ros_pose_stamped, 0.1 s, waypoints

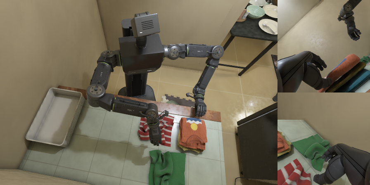R 584 14 1012, 1 18 -98, 100 -7 0, 46, tips 12 9 105, 17 68 106, 4 68 106, -10 69 102, -23 69 92. L 470 320 932, 84 -35 -41, -38 15 -91, 29, tips 13 -20 104, 18 -61 105, 3 -62 105, -10 -62 102, -23 -64 92. Base. Camera 738 -148 1909, -45 10 -89, 17 98 2
right_pose: {position: {x: 0.5840, y: 0.0139, z: 1.0116}, orientation: {x: -0.730, y: -0.678, z: -0.064, w: 0.061}}
right_gripper: {position: 0.0459}
right_thumb: {thumb_x: 0.0125, thumb_y: 0.0094, thumb_z: 0.1047}
right_index: {index_x: 0.0175, index_y: 0.0681, index_z: 0.1055}
right_middle: {middle_x: 0.0036, middle_y: 0.0677, middle_z: 0.1055}
right_ring: {ring_x: -0.0101, ring_y: 0.0685, ring_z: 0.1020}
right_little: {little_x: -0.0229, little_y: 0.0689, little_z: 0.0921}
left_pose: {position: {x: 0.4701, y: 0.3200, z: 0.9316}, orientation: {x: -0.468, y: 0.696, z: -0.454, w: 0.302}}
left_gripper: {position: 0.0290}
left_thumb: {thumb_x: 0.0128, thumb_y: -0.0196, thumb_z: 0.1040}
left_index: {index_x: 0.0177, index_y: -0.0610, index_z: 0.1051}
left_middle: {middle_x: 0.0035, middle_y: -0.0616, middle_z: 0.1052}
left_ring: {ring_x: -0.0105, ring_y: -0.0616, ring_z: 0.1023}
left_little: {little_x: -0.0230, little_y: -0.0636, little_z: 0.0919}
base: {forward: 0.0000, left: 0.0000, turn_left: 0.000}

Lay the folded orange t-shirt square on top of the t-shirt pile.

right_pose: {position: {x: 0.5876, y: 0.0222, z: 1.0114}, orientation: {x: -0.728, y: -0.679, z: -0.066, w: 0.060}}
right_gripper: {position: 0.0327}
right_thumb: {thumb_x: 0.0125, thumb_y: 0.0169, thumb_z: 0.1047}
right_index: {index_x: 0.0175, index_y: 0.0612, index_z: 0.1055}
right_middle: {middle_x: 0.0036, middle_y: 0.0610, middle_z: 0.1055}
right_ring: {ring_x: -0.0101, ring_y: 0.0611, ring_z: 0.1019}
right_little: {little_x: -0.0229, little_y: 0.0626, little_z: 0.0920}
left_pose: {position: {x: 0.4689, y: 0.3242, z: 0.9452}, orientation: {x: -0.477, y: 0.710, z: -0.432, w: 0.286}}
left_gripper: {position: 0.0261}
left_thumb: {thumb_x: 0.0125, thumb_y: -0.0186, thumb_z: 0.1043}
left_index: {index_x: 0.0177, index_y: -0.0607, index_z: 0.1053}
left_middle: {middle_x: 0.0035, middle_y: -0.0620, middle_z: 0.1054}
left_ring: {ring_x: -0.0105, ring_y: -0.0610, ring_z: 0.1023}
left_little: {little_x: -0.0230, little_y: -0.0630, little_z: 0.0919}
base: {forward: 0.0005, left: -0.0001, turn_left: 0.000}
